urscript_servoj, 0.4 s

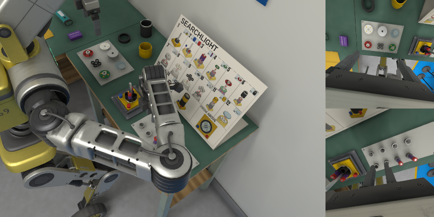R joints 98 56 -101 128 -89 84 -108, 339 -189 93, 0 1 -100, 0 -100 -1, 26. L joints 114 63 -90 133 -67 98 -108, 295 215 216, 0 0 -100, 0 -100 0, 110. Torso joints 357. Base. Camera 89 -610 860, 32 46 -83, 87 -49 6
servoj([1.7090, 0.9691, -1.7609, 2.2395, -1.5545, 1.4581, -1.8844]) # right
rq_move(196) # right
servoj([1.9984, 1.1037, -1.5642, 2.3224, -1.1623, 1.7181, -1.8903]) # left
rq_move(0) # left
set_torso([0.357])
set_base([0.000, 0.000, 0.0000])

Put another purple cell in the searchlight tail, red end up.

servoj([1.6997, 1.2169, -1.7721, 2.3007, -1.5932, 1.4766, -1.8461]) # right
servoj([1.9995, 1.1026, -1.5638, 2.3215, -1.1614, 1.7190, -1.8901]) # left
set_base([0.000, 0.000, -0.0002])
